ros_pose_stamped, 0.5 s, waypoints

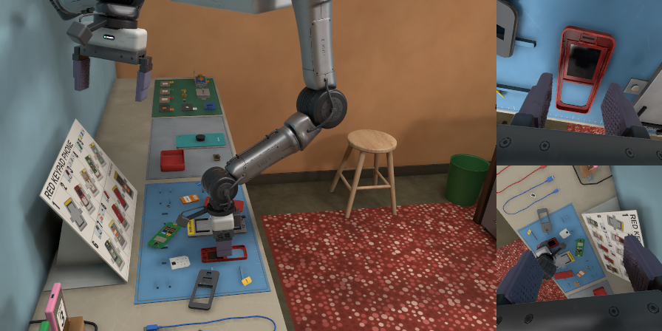R 527 168 517, 19 -3 -98, 52 -84 13, 94. L 270 199 36, 1 7 -100, -70 -72 -5, 59. Base. Camera 980 802 771, -71 -53 -48, -61 80 2
right_pose: {position: {x: 0.5269, y: 0.1680, z: 0.5167}, orientation: {x: 0.955, y: 0.279, z: 0.090, w: 0.042}}
right_gripper: {position: 0.0940}
left_pose: {position: {x: 0.2702, y: 0.1988, z: 0.0360}, orientation: {x: -0.926, y: 0.376, z: 0.009, w: 0.032}}
left_gripper: {position: 0.0586}
base: {forward: 0.0000, left: 0.0000, turn_left: 0.000}

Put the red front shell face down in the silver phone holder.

right_pose: {position: {x: 0.5270, y: 0.1678, z: 0.5167}, orientation: {x: 0.955, y: 0.279, z: 0.090, w: 0.043}}
left_pose: {position: {x: 0.2711, y: 0.2010, z: 0.0155}, orientation: {x: -0.927, y: 0.376, z: 0.001, w: -0.001}}
base: {forward: -0.0001, left: -0.0001, turn_left: 0.000}
